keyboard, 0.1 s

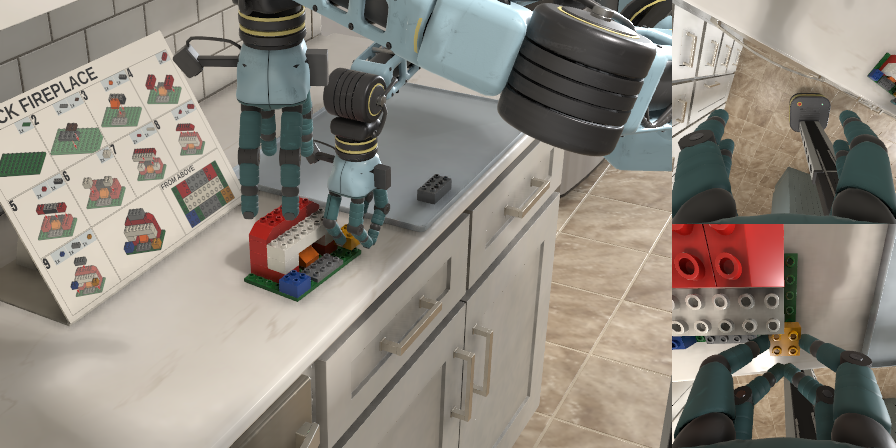R 23 771 1364, 2 100 2, 57 -3 82, 25, tips 18 -20 130, 19 21 130, -19 4 130, -19 -5 130. L -61 452 923, 0 100 0, 8 0 100, 112, tips 19 66 131, 19 -66 131, -19 -66 131, -19 66 131. Base. Camera 1726, -1 48 88, 100 1 0

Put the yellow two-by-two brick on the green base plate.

R> f1 s1 x15
